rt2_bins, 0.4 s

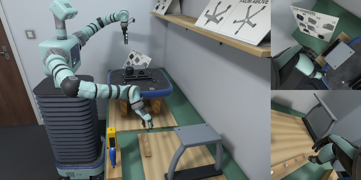R 551 -475 168, 4 0 -100, 60 -80 2, 21, tips 13 23 105, 20 57 105, 5 56 105. L 439 267 453, 6 -68 -73, 6 -73 68, 52, tips 12 -7 104, 18 -72 105, 3 -71 105. Base. Camera 472 -1149 767, 3 88 -48, 100 -3 0

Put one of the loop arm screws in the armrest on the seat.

0 132 92 78 128 137 94 190 128 128 128 128 128 128 128 128 128 128 128 128 128 128 128 92 128 128 128 128 128 128 128 128 128 128 128 128
